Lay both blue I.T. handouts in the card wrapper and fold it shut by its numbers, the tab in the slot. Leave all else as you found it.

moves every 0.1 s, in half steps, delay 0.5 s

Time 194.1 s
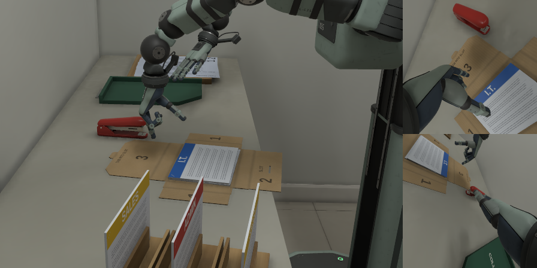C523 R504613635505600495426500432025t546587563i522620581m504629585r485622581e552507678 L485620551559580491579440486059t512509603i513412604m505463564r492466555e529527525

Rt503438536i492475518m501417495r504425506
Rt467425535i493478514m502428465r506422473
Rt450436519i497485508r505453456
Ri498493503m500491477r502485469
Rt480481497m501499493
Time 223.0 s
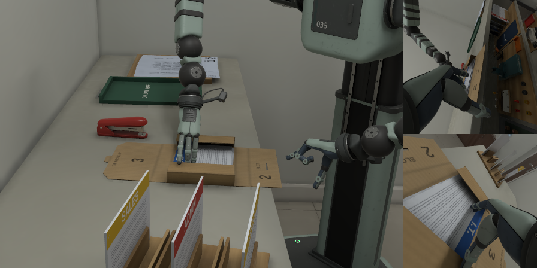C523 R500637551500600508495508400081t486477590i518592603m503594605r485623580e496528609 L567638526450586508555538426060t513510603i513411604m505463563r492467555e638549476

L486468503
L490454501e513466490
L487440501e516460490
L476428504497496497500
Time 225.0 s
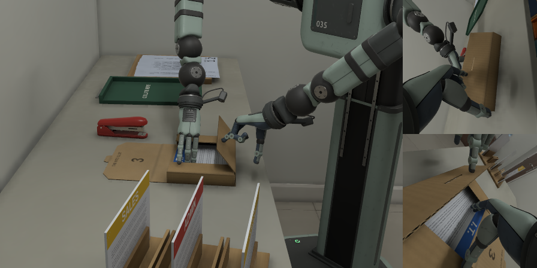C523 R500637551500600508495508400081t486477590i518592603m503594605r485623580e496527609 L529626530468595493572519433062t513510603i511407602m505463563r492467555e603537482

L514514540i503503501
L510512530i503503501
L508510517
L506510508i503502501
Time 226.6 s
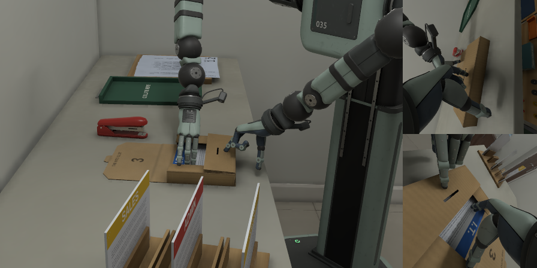C523 R500638551500600509495509400081t477484590i518592603m503594603r485620584e496528608 L532635540473596490576515436061t513510603i513410603m505463563r492467555e596544486

Rr500504495 Li501510502
R501508504r500503496 Li501510502
Rt501500500r500499501 Li501510502
Rt498502500m500499500 Li501510502
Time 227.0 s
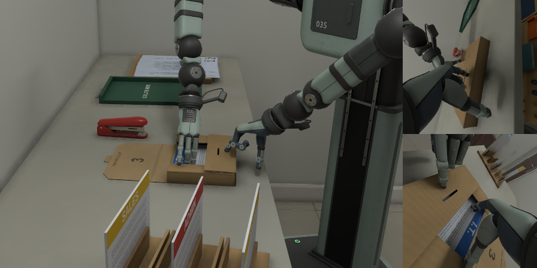C523 R500637551500600508495508400081t483480591i518592603m503594605r485621583e496528608 L532634540473596490576515436059t513510603i514413604m505463563r492467555e596544486

Rt495504500r500499501
Rt493506500m499499499r499503495
Rt492507500
Rt495506500m500498500 Li500509502
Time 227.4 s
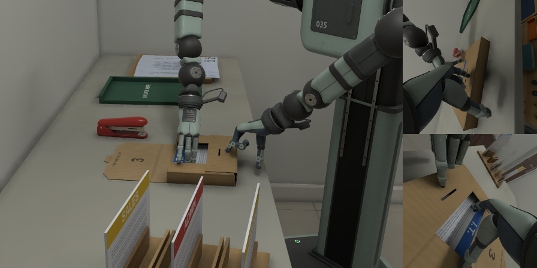C523 R500637551500600508495508400081t487478591i518592603m503594605r485626577e496528609 L532634541473596490575515436058t513510603i514416605m505463563r492467555e596544486

R500508503t499501500m500497502r499504495
Rt502495498m500497503r499504494
Rt507492499m500495504r500503496
Rt511491500r501497504
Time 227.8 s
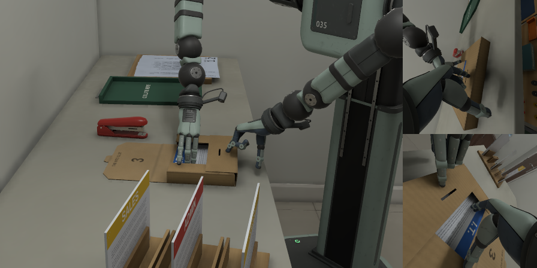C523 R500638551500600508495508400081t481482590i518592603m503595604r485623580e496528609 L532634541473596491575515436058t513510603i514416605m505463563r492467555e596544486

Rt509493500r501495506
Rt507496500m500498502r501495507
R501508507t506498501m500499500
Rt506501502m500500499
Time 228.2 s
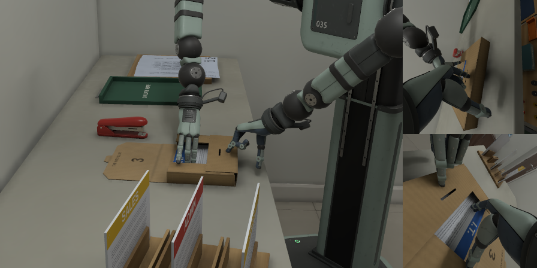C523 R500637551500600508495508400081t479483590i518592603m503594605r484627574e496528608 L532634541473596491575515436057t513510603i513417605m505463563r492467555e596544486

Rt500503502m499502497
R501508504t495505501m499502497r499500499
Rt490507500m499501498r499502497
R501490501t497502500m500499500r500501499 L504508496
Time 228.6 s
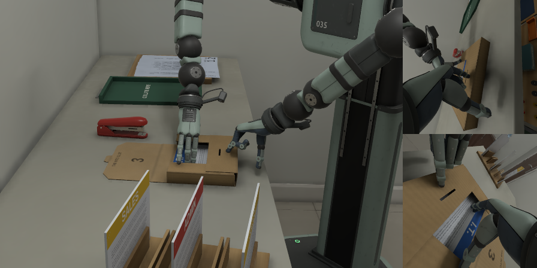C523 R500637550500600507495507400081t489476591i518592603m504593606r485623580e496528609 L532634541473596491575515436057t513510603i513417605m505463563r492467555e596544486

R499462501t504498500m500499502r501498502 L504512496i500508501
R484440504500508500500t508497501r501497504 L504514496
R463432514500520500500t514503507i500498501m500497502r502487513
R439442521500532500500t513508509m500496501r503479517 L504512496i501509502
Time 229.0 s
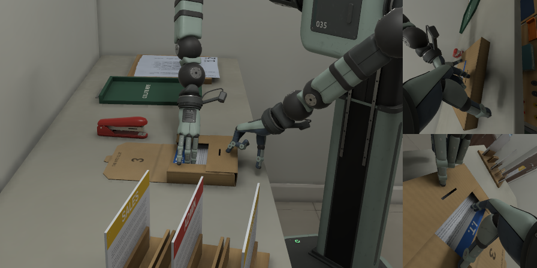C523 R500638551500600509495509401081t489478592i518592603m503596603r485623580e496528609 L532634541473596491575515436057t513510603i513417605m505463563r492467555e596544486

R421458525501540499500t514509508i500498501m500496501r503483513
R412468528501544499500t511507505i500498501r502485508
R411472530500544500500t508505503m500498500r501488505
R422476527501538501500r501489504
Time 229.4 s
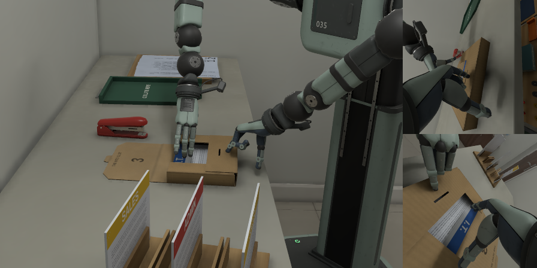C523 R499631551500600509493509401081t491478592i518592603m503595604r485622581e497522611 L532634541472596491575516435058t513510603i513417605m505463563r492467555e596544486

R441480520501530501500t502502501e499500516
R463488511500520500500t501501500e499502510 L504512496
Re500500503
R499498501t501500500
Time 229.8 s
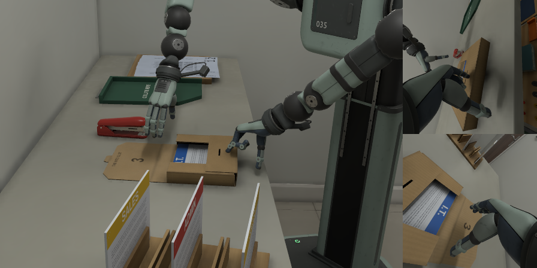C523 R481620557504600509462510408081t509487602i518590604m503591605r489599599e497515619 L532634541472596491575516436057t513510603i512417605m505463563r492467555e596544486

Li502508501
hold
Li502508502
Ri499500500m500492500r500496501
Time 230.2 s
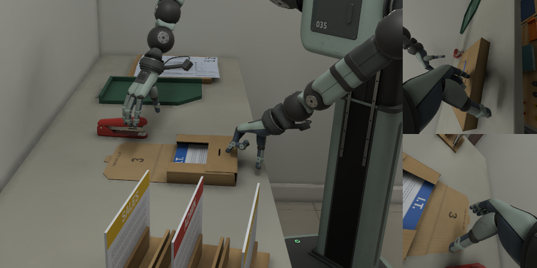C523 R470617561506599509445510417081t512490603i518589604m503590605r490591602e497514623 L532634541472596491575516436057t513510603i512417605m505463563r492467555e596544486

Ri497500500m500471494r500478500
Ri496500500m501454476r501450483
Ri496500500m502459464r502450461
Rm501478468r502470457 Li502508501
Rm501493483r501492471
Li503507501
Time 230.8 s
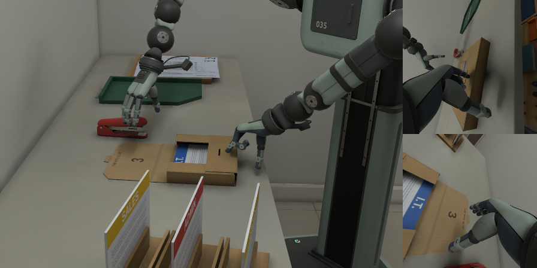C523 R470617561506599509444510418081t513490603i518589604m503588605r490590602e497514623 L532634541472596491575516436057t513510603i512417605m505463563r492467555e596544486

Rm500500495r500500496
Rt500505501i500499500m500500496 Li502508502
R494502500499512501500t500508500i500495501
R489506500499528501500t500511496i500493498
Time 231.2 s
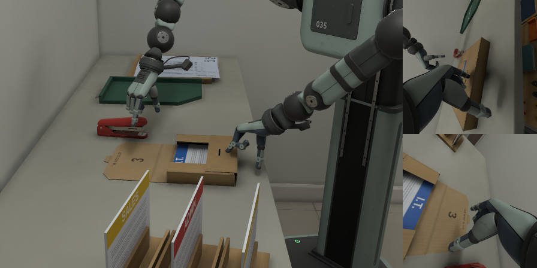C523 R470617561506599509444510417062t513490603i514588604m504540576r491536575e497514623 L532634541472596491575516436057t513510603i513417606m505463563r492467555e596544486

R484510501500540500500t500511490i500492493
R482512501500548500500t500511488i500492489
R482512501501552501500t500505493i500492487
R482512501501552501500t500504495i500497494
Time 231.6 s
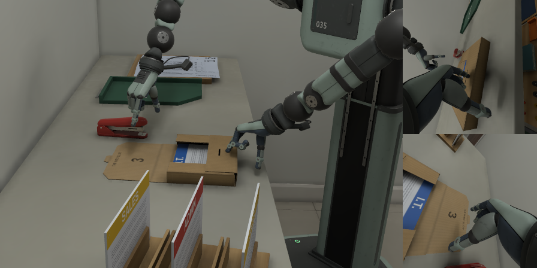C523 R470617561506599509444510417059t513491604i513587605m505537563r491533556e497514623 L532634541472596491575516436058t513510603i513417605m505463563r492467555e596544486

R480512500499552501500i500498498
R480514503499552501500t499505499i500497500r500500499
R480514503500552500500t499500499i500500499r500501500
R479516501500552500500t500501500i500499500
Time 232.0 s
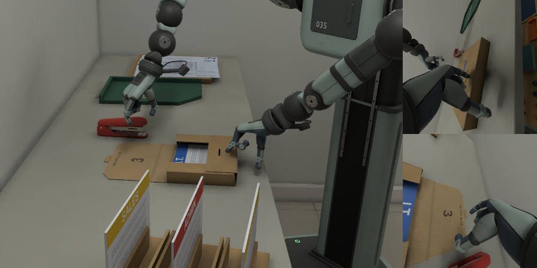C523 R466619561507600507424510436037t513506596i513574599m505537562r491533556e497515618 L532634541472596491575516436057t513510603i513417605m505463563r492467555e596544486

R475538503501546501500t501506499i501494499m500500498r500500498
R469562503500536500500t500499500i500499499m500500501r500499500
R470566504500522500500t500498500i500501499m500500501r500500501 Li502509502
R477554503m500500501r500500501
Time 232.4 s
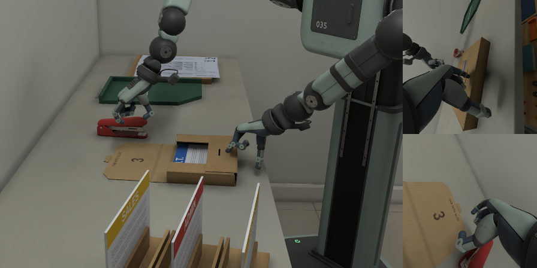C523 R462622561509600504405509470030t513510591i513569593m505537562r491533555e498519610 L532634541472596491575516436058t513510603i513417605m505463563r492467555e596544486

R489532503
R497512503
hold
hold
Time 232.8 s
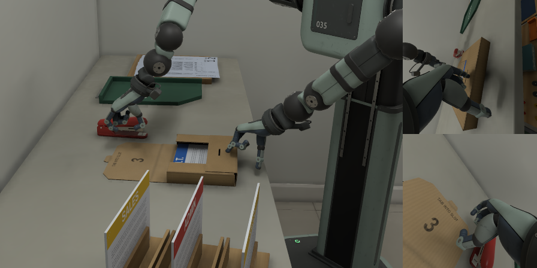C523 R457628562509600502400509501025t513513591i513566592m505537561r492534554e499529601 L532634541472596491575516436058t513510603i513417605m505463563r492467555e596544486

hold
hold
Li502508501
hold
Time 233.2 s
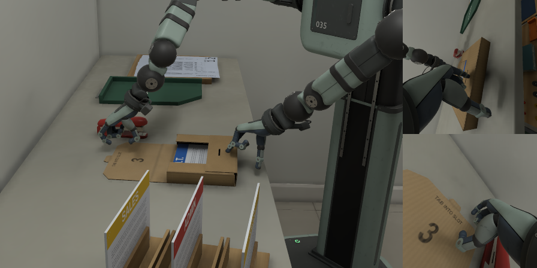C523 R453638562509600501401509507030t513510591i513568592m505537563r492534555e499536598 L532634541472596491575516436057t513510603i513417605m505463563r492467555e596544486

hold
hold
Li502509502
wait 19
R500512497
R500524494
R499530496
R499530499
R501522499
R503514500
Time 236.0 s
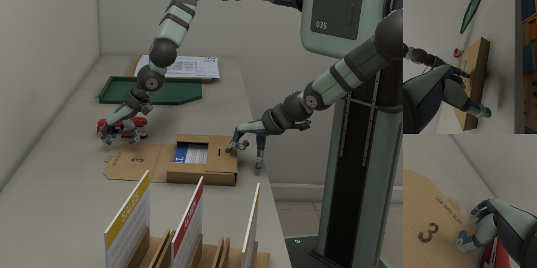C523 R453638562509600501401509507030t513510591i513568592m505537563r492534555e499536598 L532634541472596491575516436058t513510603i513417605m505463563r492467555e596544486

Ri500501501
hold
Ri500502502
hold
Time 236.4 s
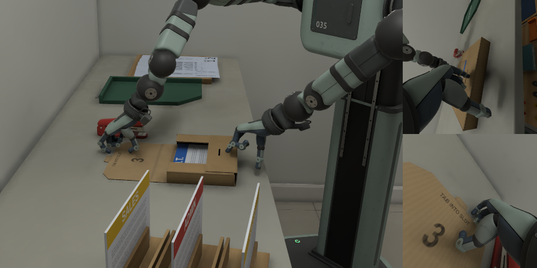C523 R452644561509600501401509507029t513510591i513568591m505537563r492534555e500542596 L532634541472596491575516436058t513510603i513417605m505463563r492467555e596544486

hold
R510508499i499503503
R520504500
R524502499
R523506500
R516506501
R511504503i500498501
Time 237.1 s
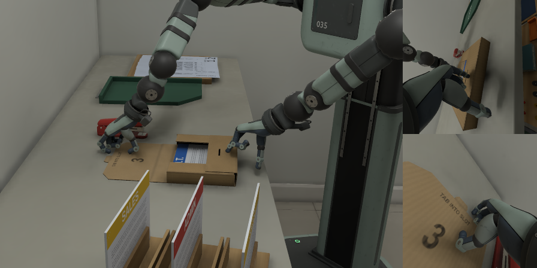C523 R452644561508600501401508507029t513510591i513567590m505537563r492534555e500543596 L532634541472596491575516436058t513510603i513417605m505463563r492467555e596544486

R507504501
R506502503i501496501
R506498503
R504494501i501495500
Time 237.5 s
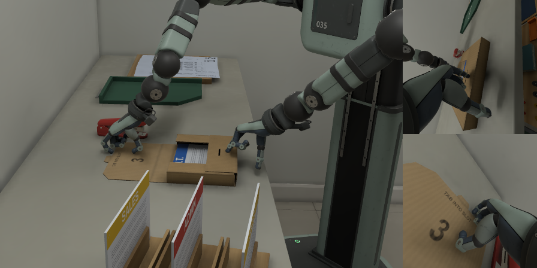C523 R455644561508600501401508507031t513510591i512571592m505537563r492534555e500541596 L532634541472596491575516436058t513510603i513417605m505463563r492467555e596544486

R504484501i500494499e497490511
R507470501
R511460500i500493498
R517454500i500493498
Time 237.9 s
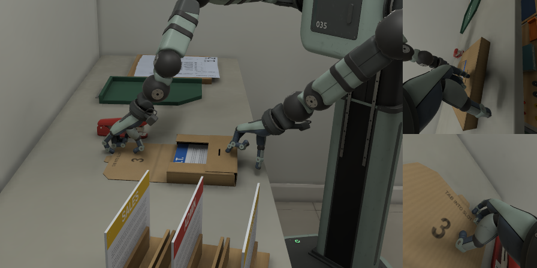C523 R456643561508600501401508507032t513510591i512572592m505537563r492534555e500540596 L532634541472596491575516436058t513510603i513417605m505463563r492467555e596544486

R523452500500500503500i501492498
R527454499500500508500
R533460499501500516500i501491498
R537470497503500523500
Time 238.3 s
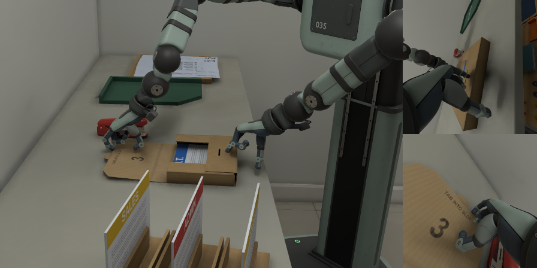C523 R456640561509600501401509507032t513510591i513572593m505537563r492534555e499538597 L532634541472596491575516436057t513510603i513417605m505463563r492467555e596544486

R538478496503498525500i501490498
R538484496503498525500i501489498
R513476496501500513500
R475466497499500490500i501489498
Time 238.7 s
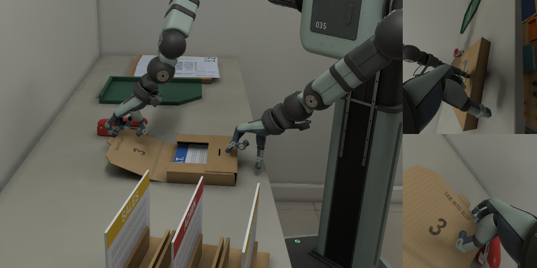C523 R458630561505600500400505507032t513510591i513572592m505537563r492534555e499529599 L532634541472596491575516436057t513510603i513417605m505463563r492467555e596544486

R452470494499500476500i501494498
R449492489499500470500i499504501
R458512480499500470500i499507502 Li501509502
R463522474497500472500
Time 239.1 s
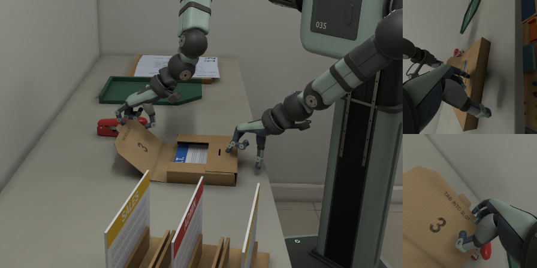C523 R464624561486599502401486507031t513510591i513571591m505537563r492534555e503526594 L532634541472596491575516436057t513510603i513418605m505463563r492467555e596544486

R470522473497500475500
R476520479499500479500i500502500
R486512489499500487500i500501500
R496504496
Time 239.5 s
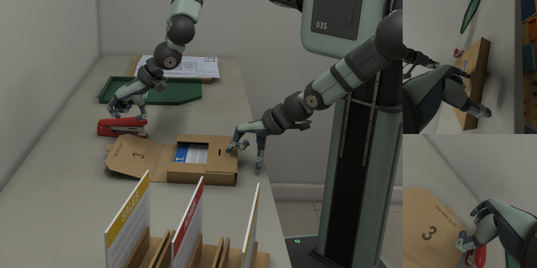C523 R458619559496600502400496507026t513510591i514561589m505537563r492534555e501523598 L532634541472596491575516436057t513510603i513417605m505463563r492467555e596544486

R500500500
hold
Li502508501
hold
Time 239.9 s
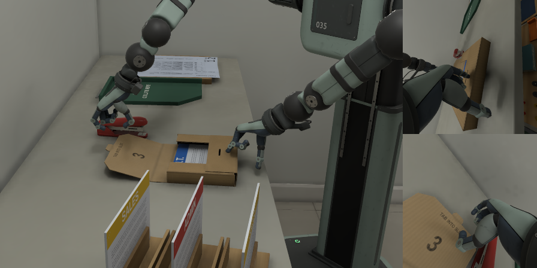C523 R450624553519598501402519507030t513510591i513568591m505537563r492534555e501532595 L532634541472596491575516436057t513510603i513417605m505463563r492467555e596544486

R501518501
R503540503 Li502508502
R503562503
R501572501
R510564501499500504500
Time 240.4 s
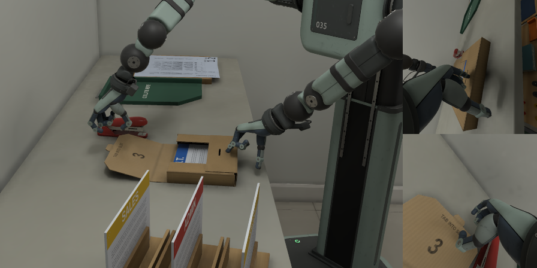C523 R449625553521598500402521507030t513510591i513569591m505537563r492534555e501533594 L532634541472596491575516436057t513510603i513417605m505463563r492467555e596544486

R520542500499500510500
R520524500501500518500
R514516500503500525500
R511510500503500528500
